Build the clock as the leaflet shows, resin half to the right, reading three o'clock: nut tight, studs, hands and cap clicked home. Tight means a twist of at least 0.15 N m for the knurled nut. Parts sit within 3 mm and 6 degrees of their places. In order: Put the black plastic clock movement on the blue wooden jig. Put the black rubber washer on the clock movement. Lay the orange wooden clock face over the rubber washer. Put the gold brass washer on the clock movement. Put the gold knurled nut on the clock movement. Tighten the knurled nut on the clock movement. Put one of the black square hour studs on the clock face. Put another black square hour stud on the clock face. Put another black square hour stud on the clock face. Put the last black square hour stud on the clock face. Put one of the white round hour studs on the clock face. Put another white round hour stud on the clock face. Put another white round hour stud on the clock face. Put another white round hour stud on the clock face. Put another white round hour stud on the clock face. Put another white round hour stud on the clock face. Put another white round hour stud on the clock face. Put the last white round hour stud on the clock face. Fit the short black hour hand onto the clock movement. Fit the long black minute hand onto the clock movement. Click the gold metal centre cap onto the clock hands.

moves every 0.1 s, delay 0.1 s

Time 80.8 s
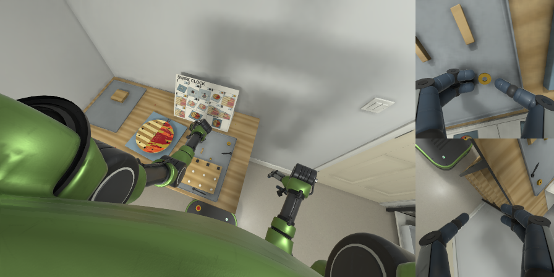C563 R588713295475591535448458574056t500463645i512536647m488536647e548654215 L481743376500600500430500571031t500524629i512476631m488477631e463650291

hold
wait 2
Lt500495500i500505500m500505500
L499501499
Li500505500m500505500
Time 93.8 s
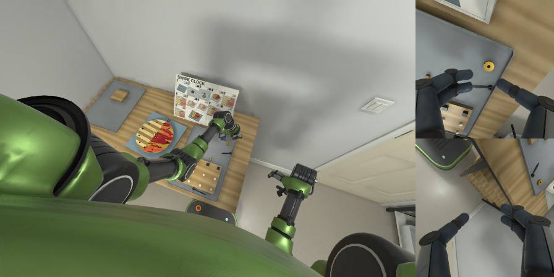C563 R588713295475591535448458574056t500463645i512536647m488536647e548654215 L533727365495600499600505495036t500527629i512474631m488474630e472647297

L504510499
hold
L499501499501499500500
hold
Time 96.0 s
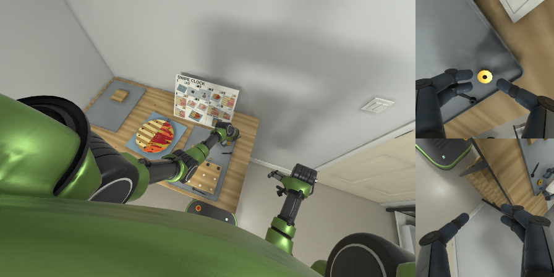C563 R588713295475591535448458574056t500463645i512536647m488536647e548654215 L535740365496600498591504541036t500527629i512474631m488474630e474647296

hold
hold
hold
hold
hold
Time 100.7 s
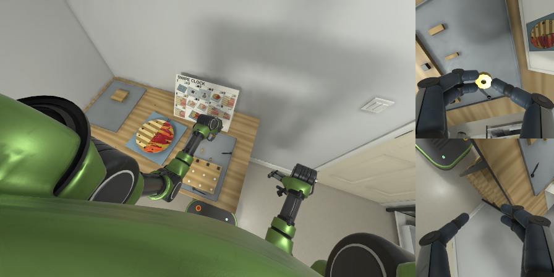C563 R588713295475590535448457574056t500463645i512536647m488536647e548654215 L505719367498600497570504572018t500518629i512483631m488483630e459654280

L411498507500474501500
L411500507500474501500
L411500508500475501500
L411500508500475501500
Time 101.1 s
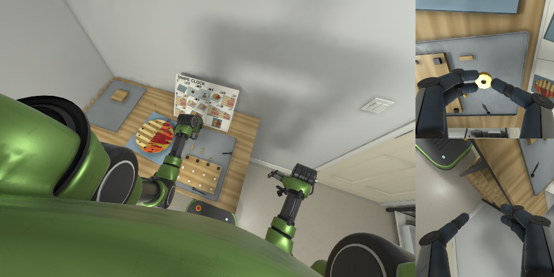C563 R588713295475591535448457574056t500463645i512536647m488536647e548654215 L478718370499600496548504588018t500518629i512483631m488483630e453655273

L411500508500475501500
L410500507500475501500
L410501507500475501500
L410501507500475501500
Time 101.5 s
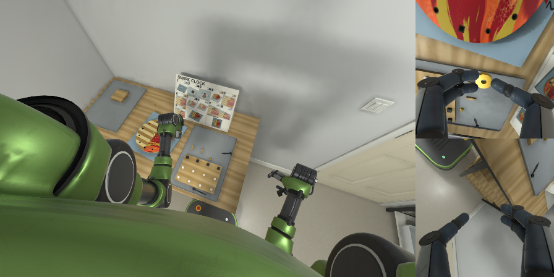C563 R588713296475591535448457574056t500463645i512536647m488536647e548654215 L452718373500600495523504597018t500518629i512483631m488483630e451655272

L410500508500475501500
L414500508500476501500
L421500507500477501500
L436503505500482501500
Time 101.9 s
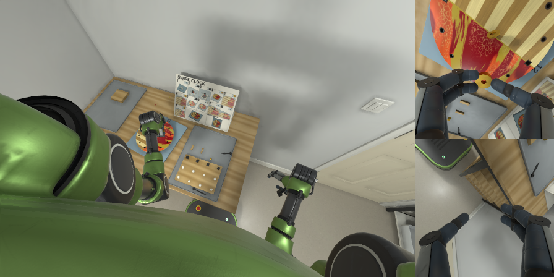C563 R588713296475591535448457574056t500463645i512536647m488536647e548654215 L425718375501600495497505600018t500518629i512483631m488483630e448654276

L456508503500487502500
L474511501
hold
hold
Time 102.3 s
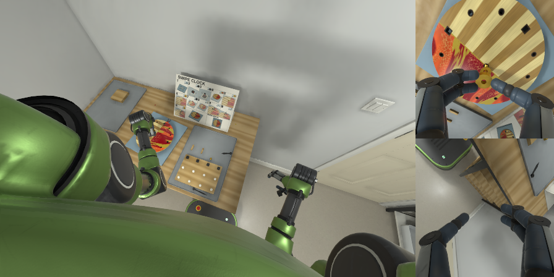C563 R589713295475591535448458574056t500463645i512536647m488536647e549654215 L411721376501600495483505598018t500518629i512483631m488483630e445653281

hold
L500499499501500500500
hold
hold
hold
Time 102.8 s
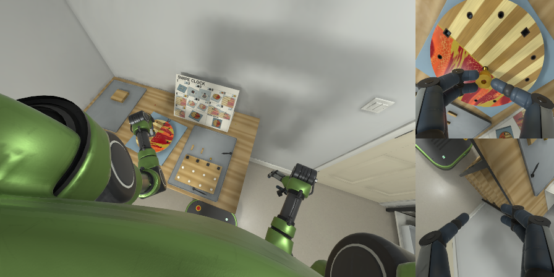C563 R588713295475591534448458574056t500463645i512536647m488536647e548654215 L410721376501600496483504598018t500518629i512483631m488483630e444653282

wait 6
L501499499
hold
hold
L501504499
L501510499
L501517499
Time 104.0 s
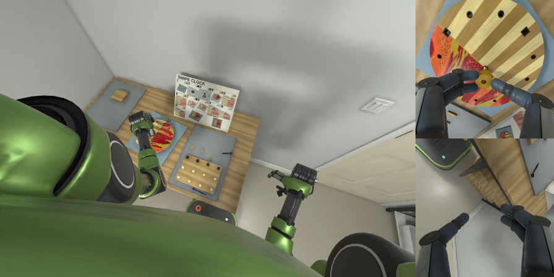C563 R588713296475591534448458574056t500463645i512536647m488536647e548654215 L411722376501600496483504598018t500518629i512483631m488483630e445653281

L501520499
L500518500
L500515499
L500512499
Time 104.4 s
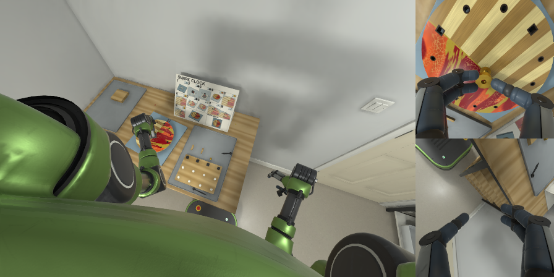C563 R588713295475591534448458574056t500463645i512536647m488536647e548654215 L411727376501600496483504598018t500518629i512483631m488483630e444653282

L500510499
L500507499
Lt500497499i500503499m500503499
Lt500496498
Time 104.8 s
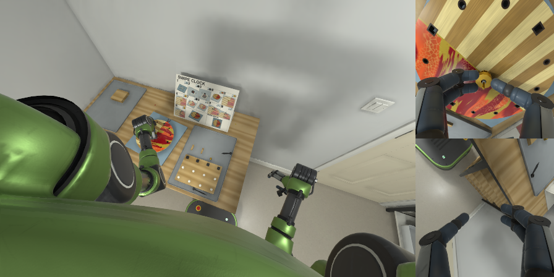C563 R588713296475591535448458574056t500463645i512536647m488536647e549654215 L411731377501600496483504598018t500518629i512483630m488483630e444653284

Li500504499m500503499
Lt500495498m500504499
hold
L501501498500501500500
L501501499500506500500
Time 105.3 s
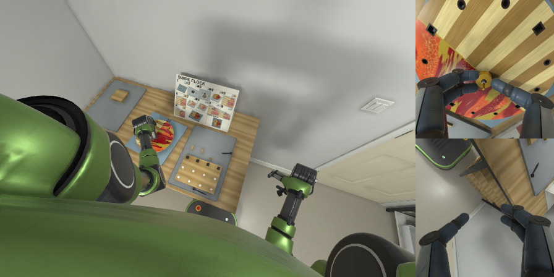C563 R588713296475591535448458574056t500463645i512536647m488536647e548654216 L411731377501600496483504598018t500518629i512483630m488483630e444653284

L501501499500515500500
L501502498500532500500
L501502498500548500500
L501502498500562500500
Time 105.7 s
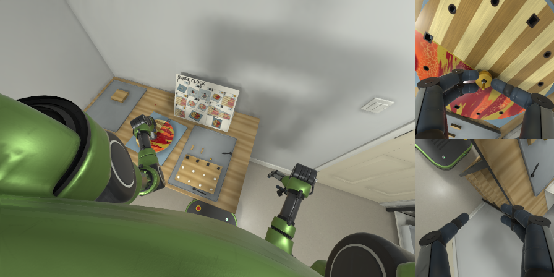C563 R588713296475591535448458574056t500463645i512536647m488536647e548654216 L411731377500600495501505600018t500518629i512483630m488483630e443653284

L501502498500571500500
L501501498501576499500
L501501498501579499500
L501501498501580498500
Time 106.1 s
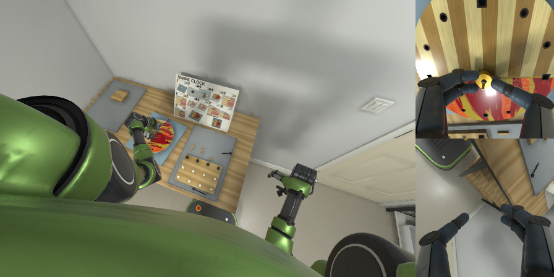C563 R588713296475591535448458574056t500463645i512536647m488536647e548654215 L411731376495600496567506574018t500518629i512483630m488483630e439651290

L501501498500580498500
L501501498499580498500
L501501499499579498500
L501501498499579499500
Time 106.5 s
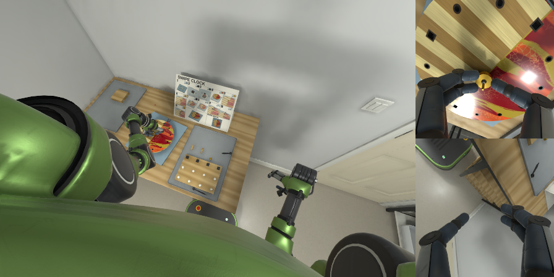C563 R588713296475591535448457574056t500463645i512536647m488536647e548654216 L411731377494600501600506499018t500518629i512483630m488483630e433645302

L501501498499579499500
L501501498498580499500
L501501498498580499500
L501501499498580500500
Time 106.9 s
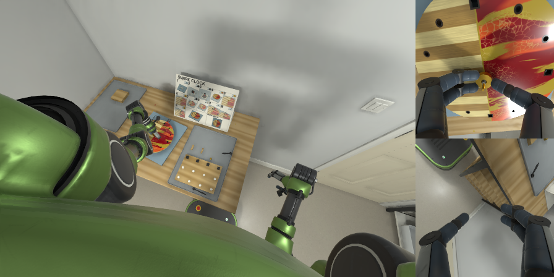C563 R588713296475591535448458574056t500463645i512536647m488536647e548654216 L410731377496600505567506426018t500518629i512483630m488483630e430639313

L501501499498580500500
L500501499498579501500
L500501498498579501500
L501501499499580501500
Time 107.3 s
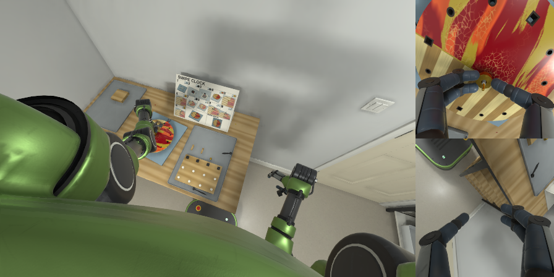C563 R588713296475591535448458574056t500463645i512536647m488536647e549654215 L410731377501600506490506401018t500518629i512483630m488483630e434637317

L501501499499580501500
L501501499499580502500
L501501499499580502500
L501501499500580502500
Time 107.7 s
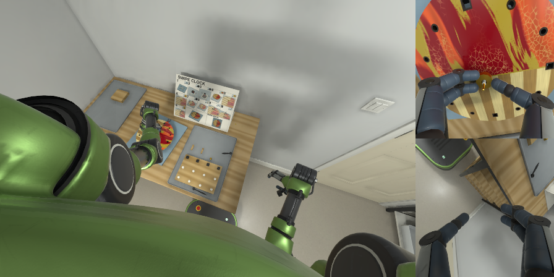C563 R588713296475591535448458574056t500463645i512536647m488536647e549654216 L411731377505600504419506441018t500519629i512484630m488483630e441644308

L501501499500580502500
L501501498500580502500
L501501498501580502500t500494497m500502500
L501501498501576502500
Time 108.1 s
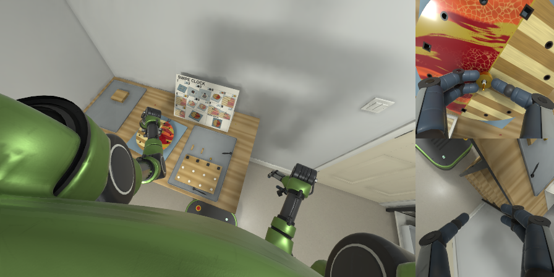C563 R588713296475591535448458574056t500463645i512536647m488536647e549654216 L411731377506600498402506521018t500519629i512484630m488484630e444650295

L501501498502571501500
L501501499502561501500
L500501499502542501500
L500501499502524501500
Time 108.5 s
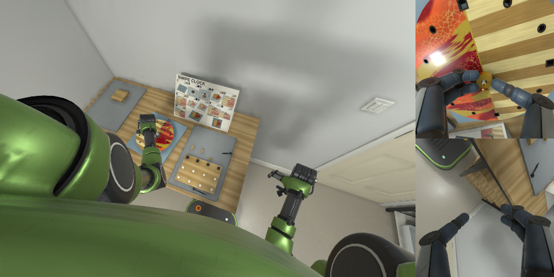C563 R589713296475591534448458574056t500463645i512536647m488536647e549654215 L411731377504600495441506581018t500519628i512484630m488484630e445652286

hold
hold
hold
hold
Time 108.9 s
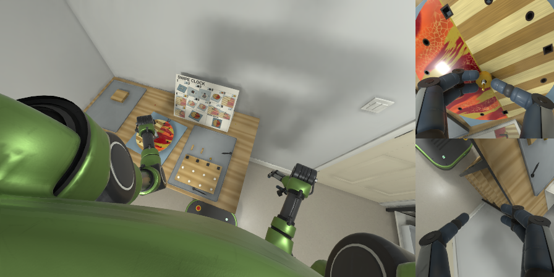C563 R588713296475591535448458574056t500463645i512536647m488536647e548654216 L410731377502600496453504588018t500518628i512483631m488483630e444653285

hold
L501501498500493500500t500496499i500503499
L501500498499485500500t500499500i500501500m500501500
L501500497499468500500t500501500i500499500m500499500
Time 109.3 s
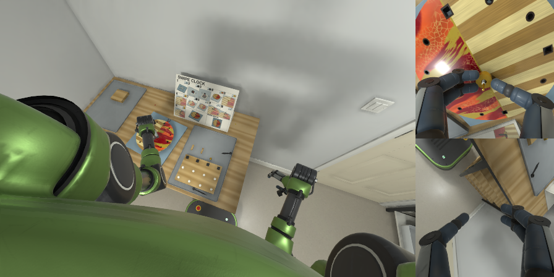C563 R588713296475591535448458574056t500463645i512536647m488536647e548654215 L411731377502600496451504587018t500518629i512483630m488483630e444653284

L501500497499452500500t500502500i500497500m500497500
L501500497500437500500t500503500i500495500m500496500
L500499498500428501500t500504500i500495500m500495500
L499498499500424501500t500503499
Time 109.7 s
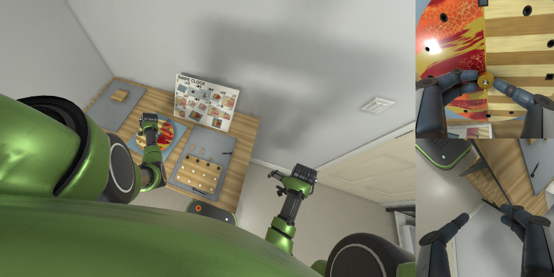C563 R588713295475591534448458574056t500463645i512536647m488536647e549654215 L411731376506600497416507553025t500522629i512480631m488480630e445652287

L498498500500422502500
L498498500500421502500
L499498500500420501500t500499500i500499500m500499500
L499498499499420501500t500500501
